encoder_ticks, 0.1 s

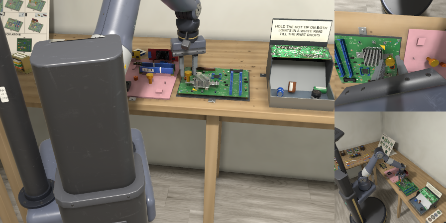R joints 41 40 86 0 54 140, 412 -302 868, 0 0 -100, 0 100 0, 32. Torso joints 463. Base. Camera -712 -55 1469, 82 -12 -55, -17 -98 -3
2509,2505,3031,2046,2657,3636,32,463,0,0,2048

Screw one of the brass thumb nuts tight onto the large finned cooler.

2509,2506,3030,2045,2656,3297,38,463,0,0,2048
